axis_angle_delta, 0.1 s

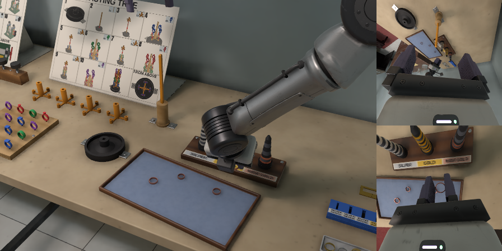R 24 -293 95, 58 -2 -81, -3 -100 1, 23. L 279 13 319, -20 -18 -96, 67 -74 0, 94. Base. Camera -669 -430 670, 77 27 -57, 34 -94 0

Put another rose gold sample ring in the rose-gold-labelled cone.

right position: 4.0 -2.2 2.7; rotation: 0.21 -0.96 0.15 0.3; gripper: 2.0
left position: 0.0 0.0 0.0
base: 0.0 0.0 0.0
